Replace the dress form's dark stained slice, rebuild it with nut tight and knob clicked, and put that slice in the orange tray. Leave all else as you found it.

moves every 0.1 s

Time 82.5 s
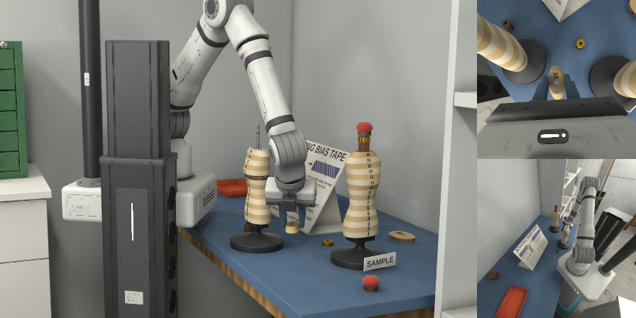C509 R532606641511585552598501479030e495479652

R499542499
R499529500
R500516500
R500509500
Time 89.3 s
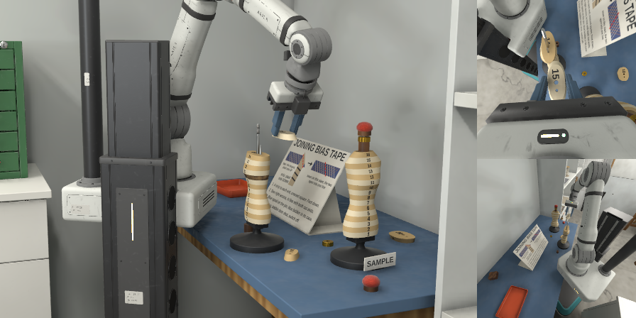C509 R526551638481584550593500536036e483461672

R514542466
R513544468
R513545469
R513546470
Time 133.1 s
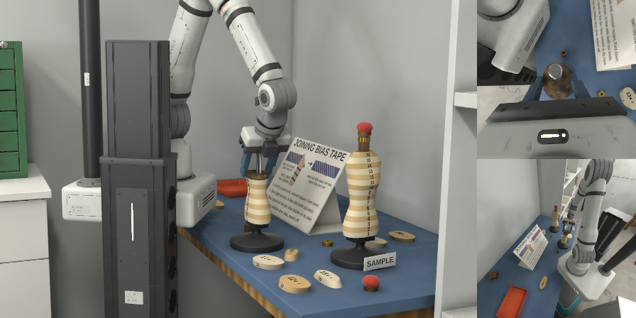C509 R510575662481585549593501535055e479456679

R500466500
R500465500
R500464500
R499463501
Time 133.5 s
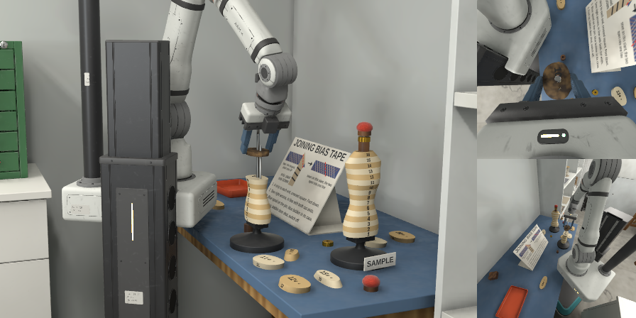C509 R510561662481585549594500535055e472452687

R499463500
R500465500
R500467500
R500472501
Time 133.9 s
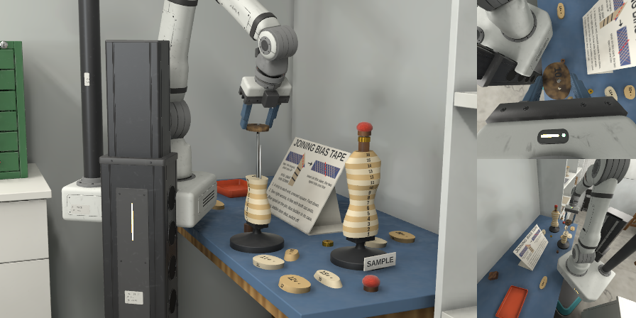C509 R510546662481585549593500535055e466450693

R500483501
R500494500
hold
hold
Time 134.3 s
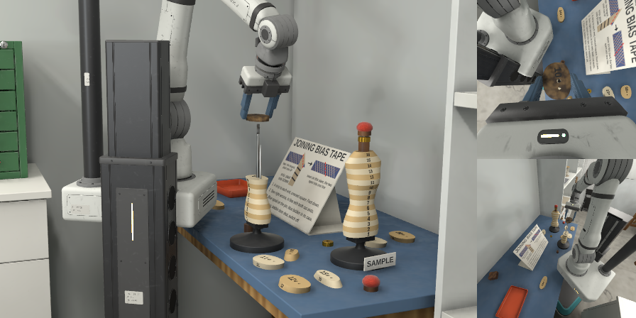C509 R510542662481585549594501535055e465450694

R513499504
R528497507
R544498510
R552501511
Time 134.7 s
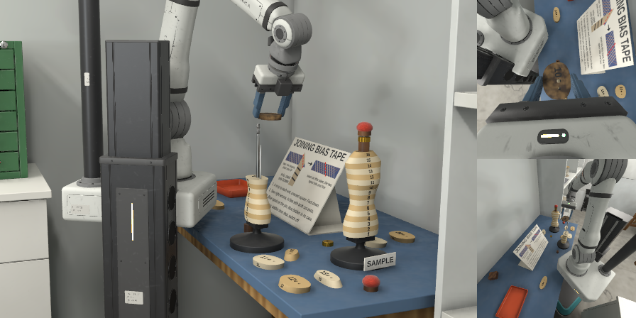C509 R520541664480585549593501536055e470451692

R555506511
R556510510
R555514509
R555517509
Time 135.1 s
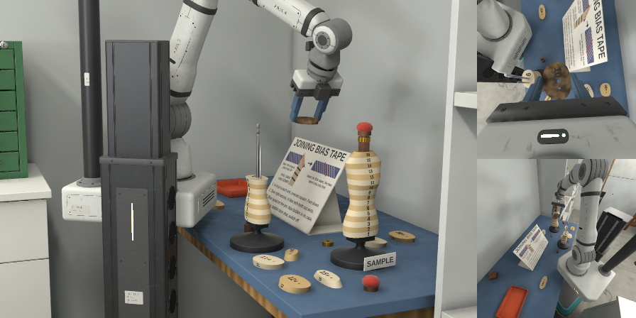C509 R543545668480585549593501536055e485456687

R553522509
R552526510
R550529510501501499500
R548532511
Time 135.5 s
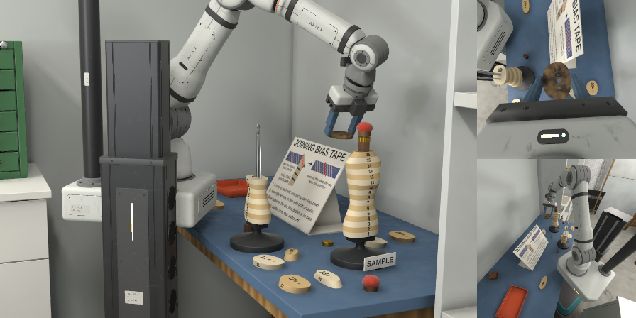C509 R562553671480585549593501536055e502466682

R545535512500501499500
R542537514
R539539516
R537541517
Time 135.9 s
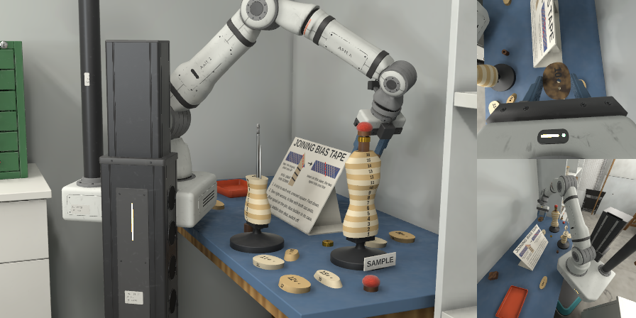C509 R582570677481585550594501535055e517479681

R533543520
R529545524500501499500
R523546527
R518546530
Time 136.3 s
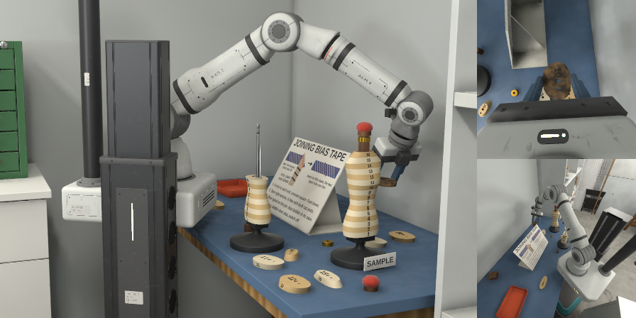C509 R595588686481585550594501535055e529492683

R513545532
R508546534
R503546532
R500545528
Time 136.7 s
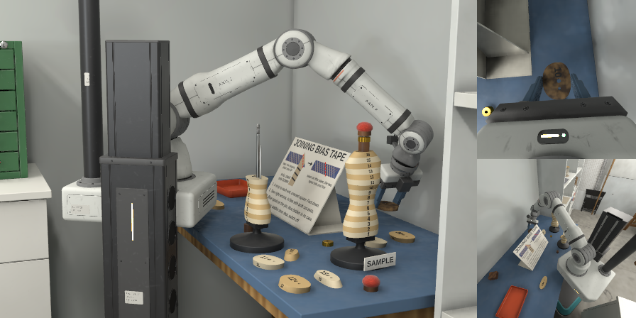C509 R599605698481585550594500535055e537502689

R498537518
R499528508
R500517501
R500510500
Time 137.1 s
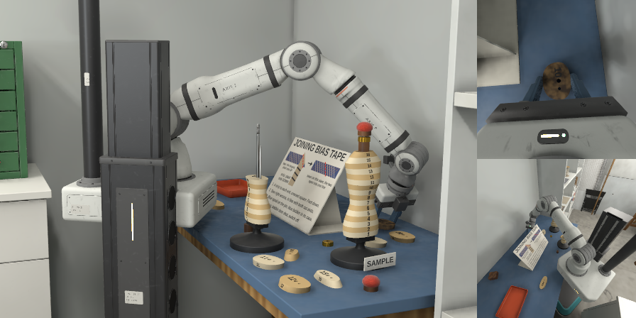C509 R598620705482585550594500534055e541508690

hold
hold
R500500500500500500515
R500500500500500500519
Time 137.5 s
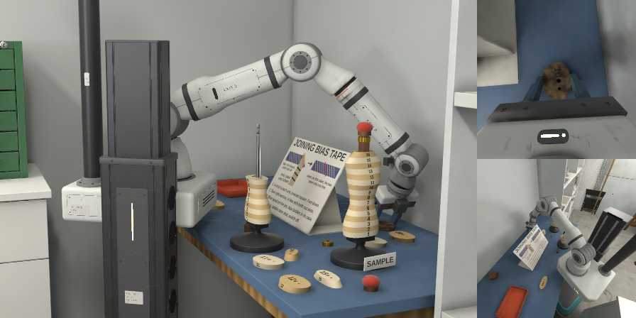C509 R598620705482585550594500534059e541509690

hold
hold
hold
R500497499
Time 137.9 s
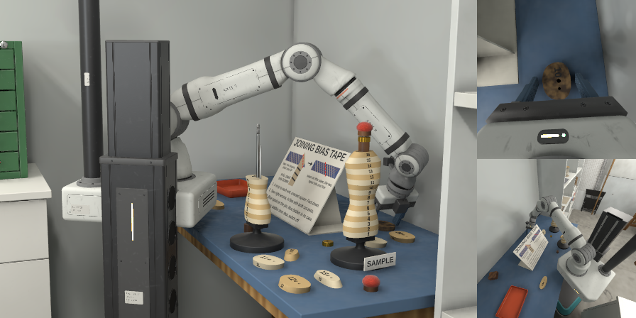C509 R598620705482585550594500534074e541509690

R502485495500501500500
R504472488500503500500
R509465474500504500500
R512468461500505500500
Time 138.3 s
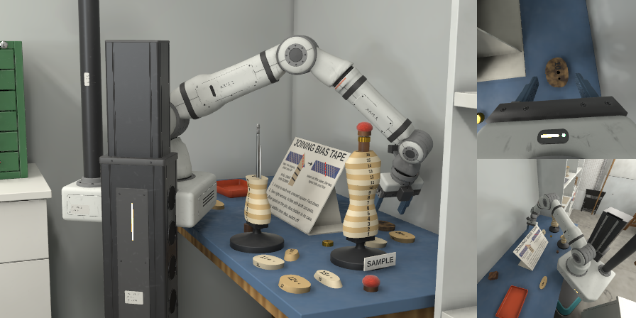C509 R601609697484585550595500530074e538504688

R514479451500506500500
R512491449500506500500
R509507459500504500500
R507516474500502500500
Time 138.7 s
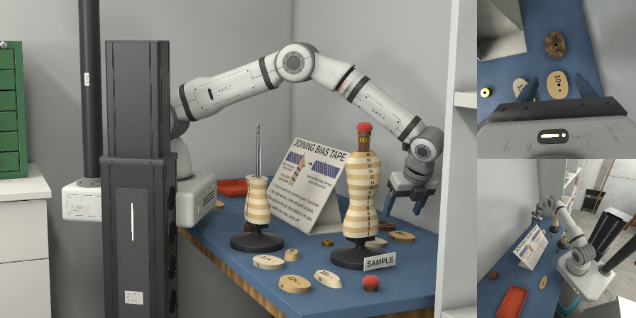C509 R605608678488585552597500523074e537509678

R504514488500501500500
hold
hold
R499500501
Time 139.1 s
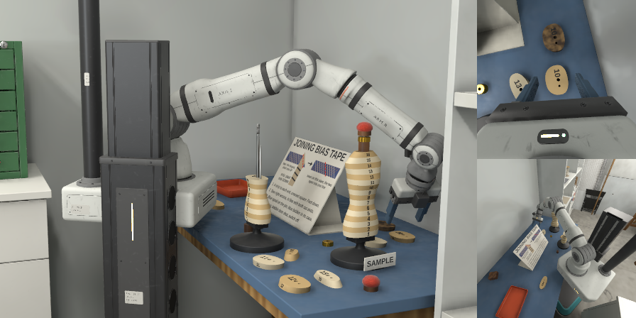C509 R606610676488585552597500523074e538513676

hold
R500502501
R499511502500495500500
R498521503500491500500
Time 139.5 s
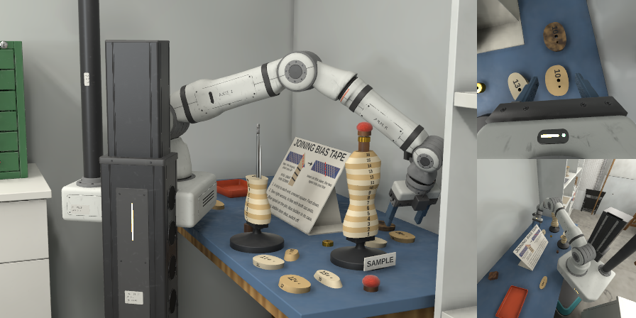C509 R605613677486585551596500527074e539514676

R498524502500493500500
R500520501
R500512500
hold
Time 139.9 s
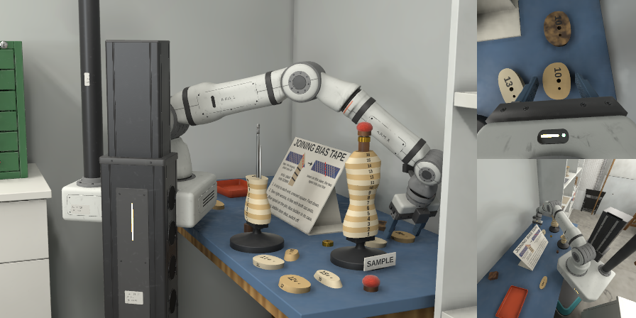C509 R605620677484585550595500531074e541521676

hold
R500499500500500500460
R500500500500500500460
R500500500500500500460
R500500500500500500460
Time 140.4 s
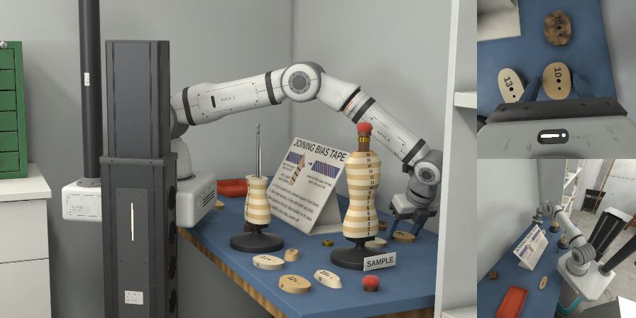C509 R605620677484585550595500531061e541521676

R500500500500500500460
R500500501500500500490
R500500501500500500490
R500500500500500500490
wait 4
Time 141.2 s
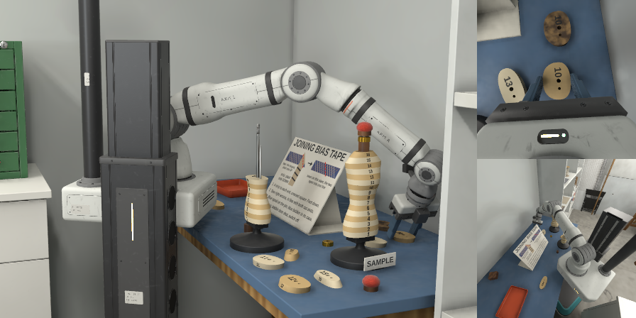C509 R605620677484585550595500531055e541521676

R496486500
R492471500
R485456500
R480452500
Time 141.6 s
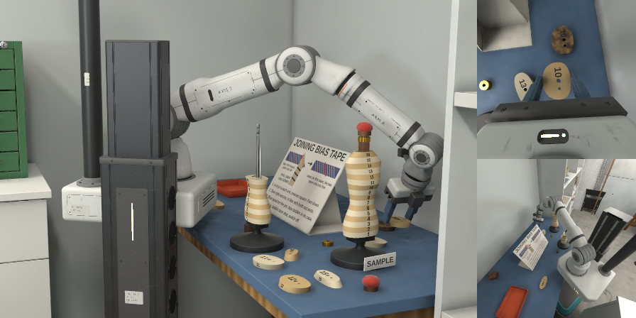C509 R602610677484585550595499531055e537511676

R476449500500499501500
R474449499
R474449499
R473450498500499500500
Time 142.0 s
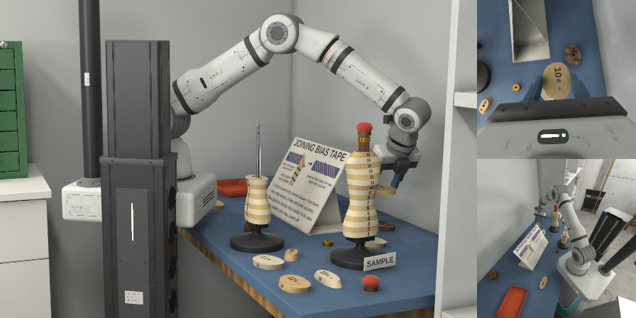C509 R590586677484585550595500532055e527491678

R472451498
R470452497500498501500
R469453496
R467455495
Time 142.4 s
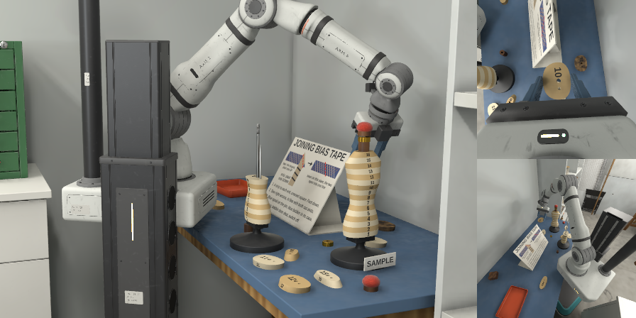C509 R578567676483585550594500533055e514476681

R463457493
R460461491500499500500
R457466489
R454471488500498501500
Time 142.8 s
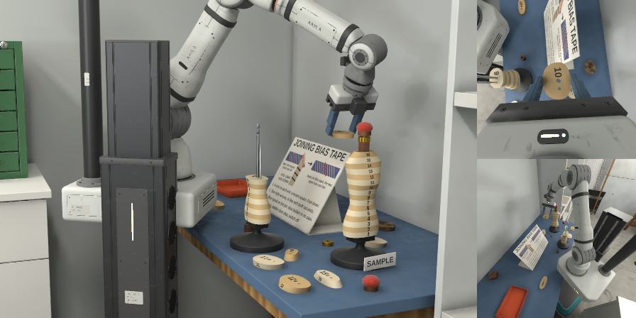C509 R563553673483585550594499534055e499464684

R451476487
R449481486
R447484486
R446487486500499500500
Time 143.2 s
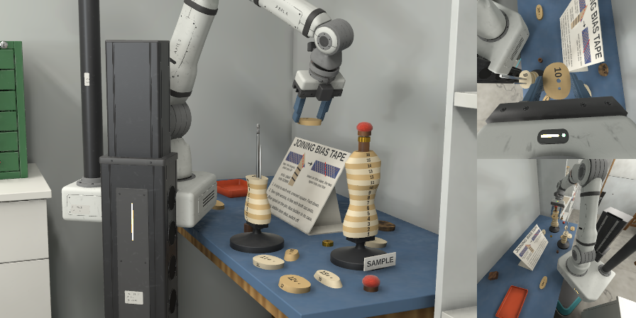C509 R540544668482585550594500535055e483456687

R446489487
R447491487500499501500
R448494488500499501500
R452499489
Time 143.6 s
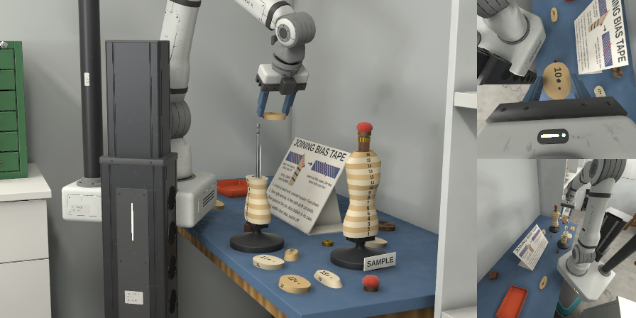C509 R520541664482585550593499536055e469451692

R465506493
R481512496
R493512498
R498508498
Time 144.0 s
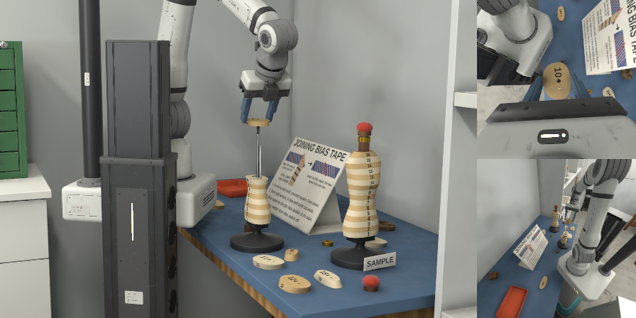C509 R510544662481585550593500536055e466450693

hold
R500501500
hold
hold
R500506500
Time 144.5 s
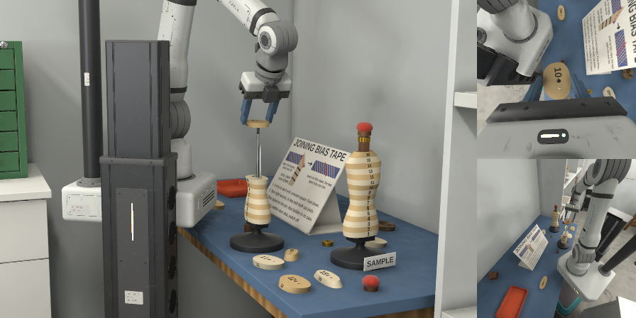C509 R510545662481585549593500536055e466450693

R500512500
R500515499
R500513500
R500510500
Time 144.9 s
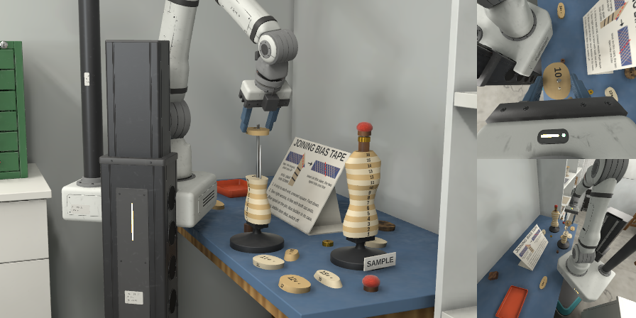C509 R510550662481585550593500536055e468451691

R500509500
R500510500
hold
hold
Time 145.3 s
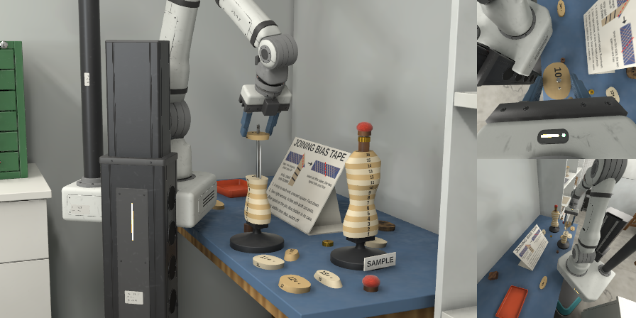C509 R510552662481585549593500536055e469451690

hold
R500508500
R500518500
R500523500
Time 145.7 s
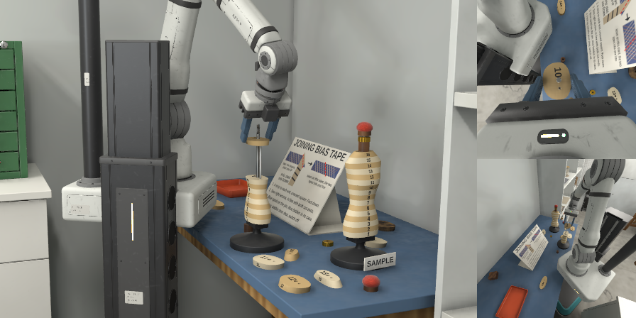C509 R510556662481585549593500536055e470452689

R500523500
R500524500
R500524500
R500524499
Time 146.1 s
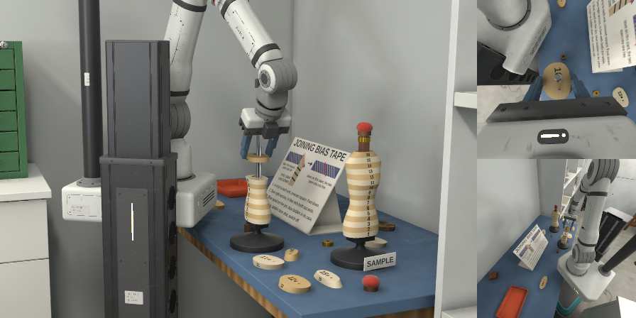C509 R510567662481585550593500536055e474454684

R500524500
R500523500
R500520500
R500514500
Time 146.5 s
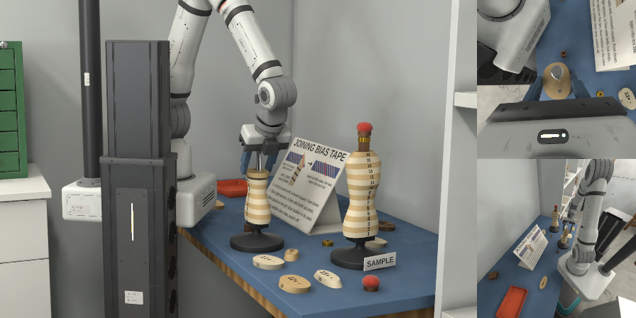C509 R510575662481585550593500536055e479456679

R500508500
R500503500
R500503500
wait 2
R500502500500500500515
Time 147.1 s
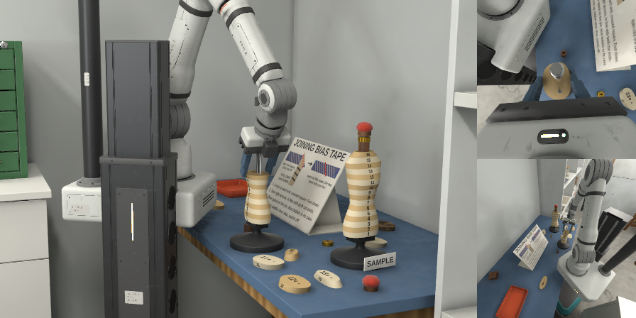C509 R510577662481585550593500536055e480457678

R500500500500500500519
hold
hold
hold
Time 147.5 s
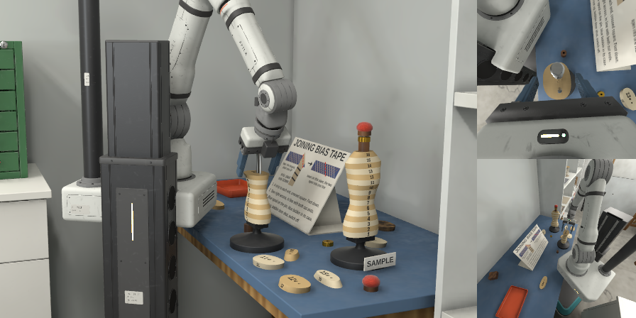C509 R510577662481585550593500536074e480457678

R501498499500498500500
R503488493500491500500
R507478484499482500500
R511479468499470500500
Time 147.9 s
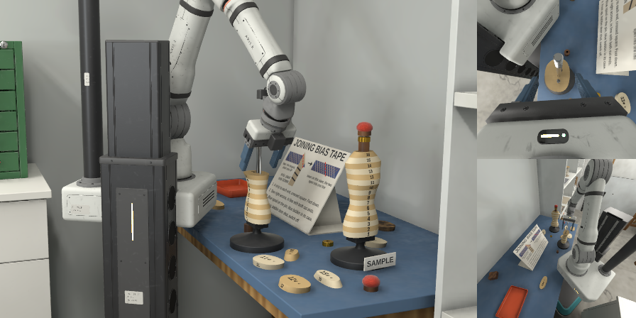C509 R512571657473585545585500552074e480457679

R514488455500460500500
R511503449500454501500
R504517452500453501523
R497529459500452501500
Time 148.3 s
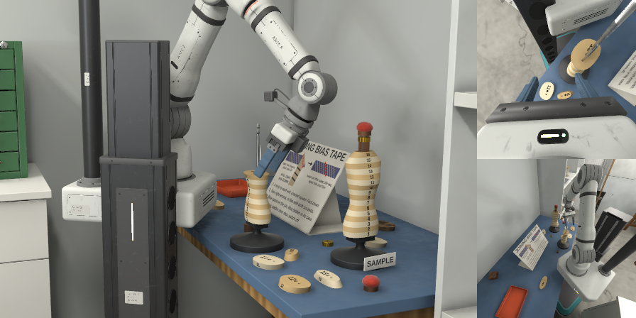C509 R515574637451585520537500593078e490463674

R495538464499451500500
R495545471499451500500
R497549477499452500500
R502553483500454500500
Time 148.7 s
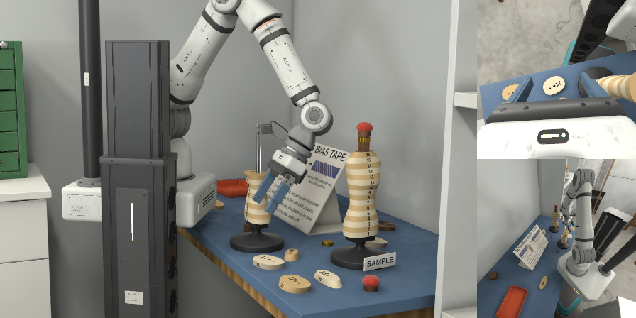C509 R513592626449585484470500595097e497468672

R507553487500459500500
R509547493500472499500
R507536497500486499500
R503521500
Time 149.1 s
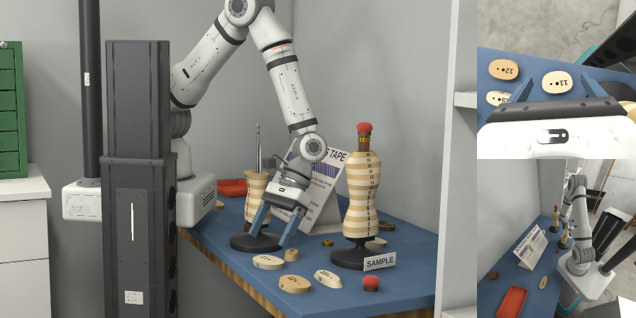C509 R516608623457585469440499580097e506476668

R501508500
hold
hold
R500511500
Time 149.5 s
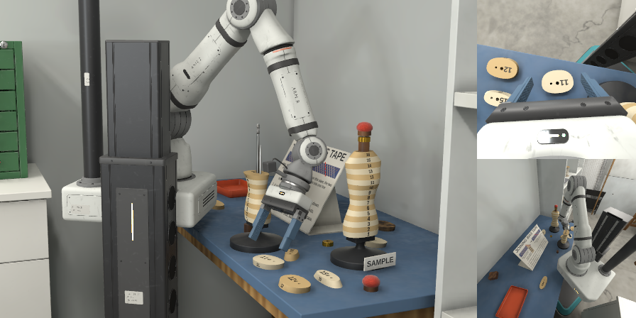C509 R516610623458585468439500580097e507477667

R501522500
R501526500
R501520500
R500510500
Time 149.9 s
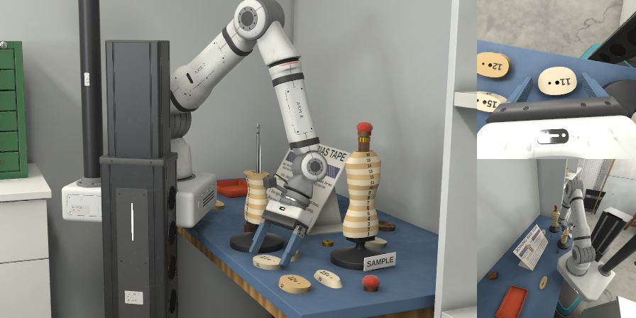C509 R516620623458585468440500580097e512483664

R500504500
hold
R500500501500500500460
R500499500500500500460
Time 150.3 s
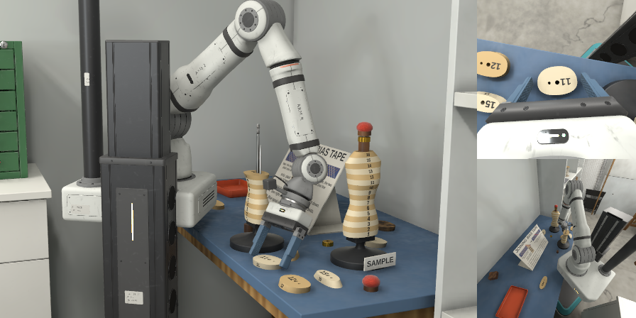C509 R516620623458585468440500580097e512484663

R500500500500500500460
R500500500500500500460
R500500500500500500460
R500500500500500500490
R500500500500500500490
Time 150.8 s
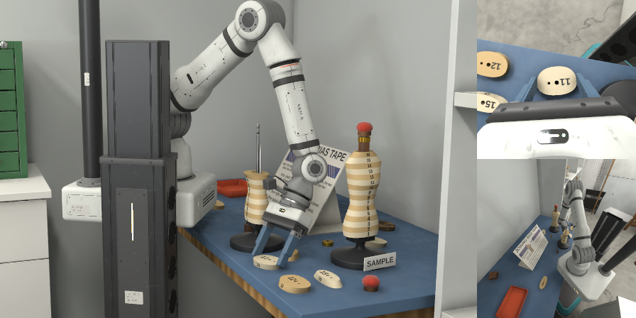C509 R516620623458585468440500580078e512484663

R500500500500500500490
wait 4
R497485499500501500500
R494469498500502500500
R490455497500503500500
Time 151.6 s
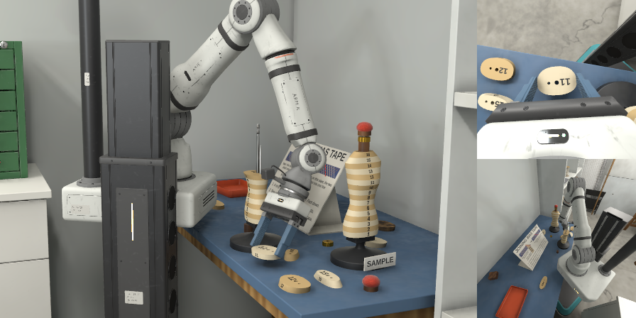C509 R515612622457585469441500581077e509480665

R488449497500504500500
R489445499500505500500
R491444503500506500500
R495444507500506501500
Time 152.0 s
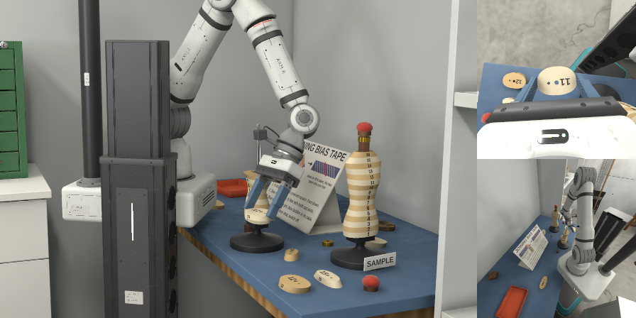C509 R511592622456585471446500584077e495466673

R497445510500506501500
R499445514500506501500
R501446518500506500500
R502448522500506500500
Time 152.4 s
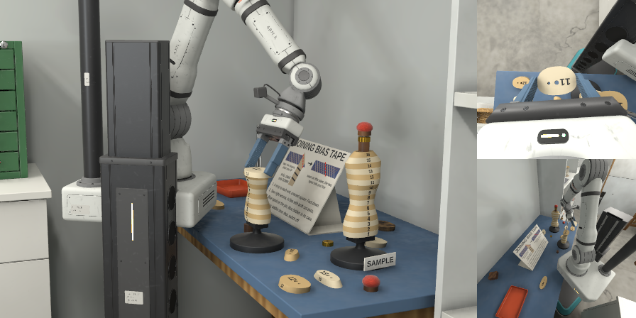C509 R511567629454585475454501589077e483456685

R503449525500506500500
R503451528500505501500
R503454532501505501500
R502459538501505501500
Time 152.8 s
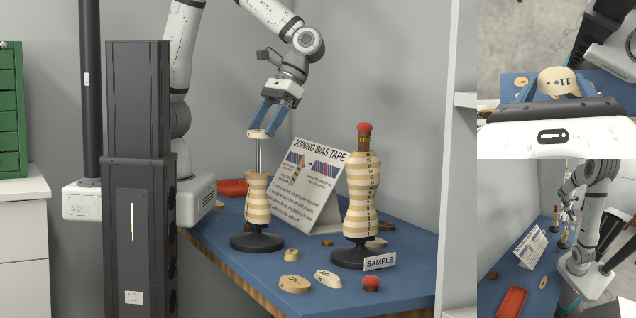C509 R512547641452585479460500592077e473451695

R500465543500504500500
R496479545500503500500
R493493543
R494508529
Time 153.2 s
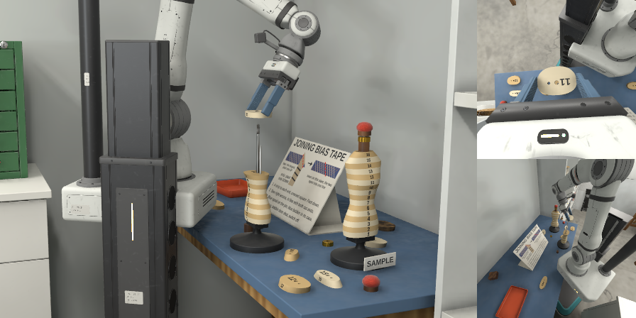C509 R511539659451585480463501593077e464448704

R496517515
R499517505
R500511501
hold
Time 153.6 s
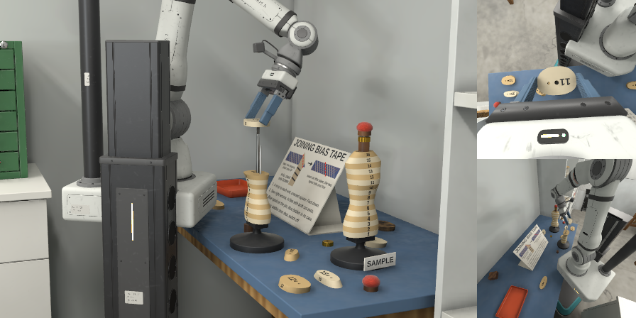C509 R510545661451585481464500593077e464448704

R500501500
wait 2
R500506500
R500512500
R500514500
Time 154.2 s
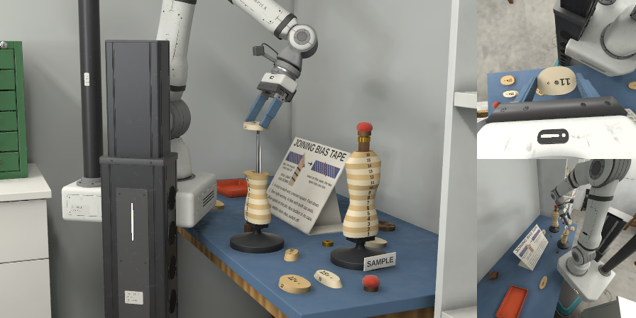C509 R510547661451585481464500593077e466449703

R500513500
R500510500
R501507500
R500504500
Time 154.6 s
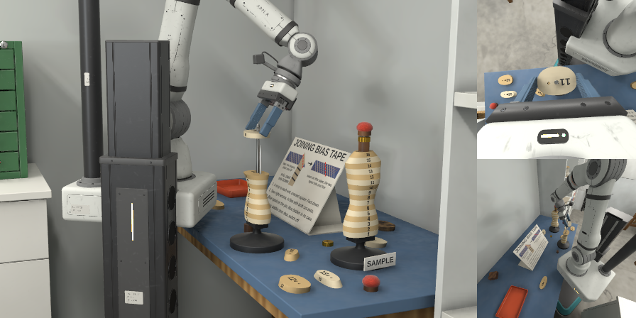C509 R510552661451585481464500593077e468449702

hold
hold
hold
R500509500
